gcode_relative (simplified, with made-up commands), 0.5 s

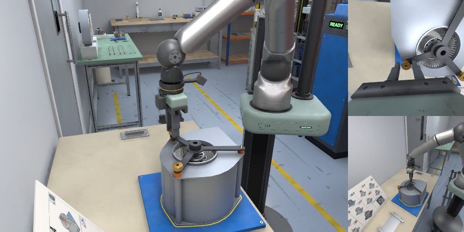R 409 -348 200, 0 0 -100, 87 50 0, 33. Base. Camera 1136 -239 586, -90 -13 -42, -13 99 -2

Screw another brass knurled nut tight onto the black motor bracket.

G91 G1 X0.2 Y-0.3 Z-0.5 A0.1 B0.0 C64.2 S32.9
